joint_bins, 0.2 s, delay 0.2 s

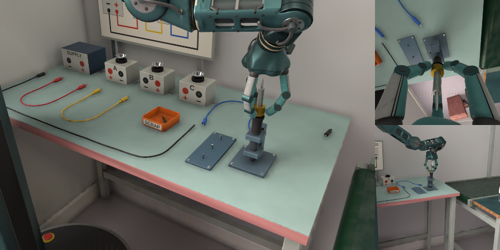R joints 21 50 46 37 -114 69, 578 -130 958, 0 0 -100, 16 -99 0, 30, tips 0 -23 153, 20 11 153, -20 12 153. Torso joints 757. Camera 329 -806 1320, 11 86 -51, 99 -12 2

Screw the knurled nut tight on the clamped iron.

128 127 131 129 128 131 35 128 133 128 124 126 128 132 126 128 128
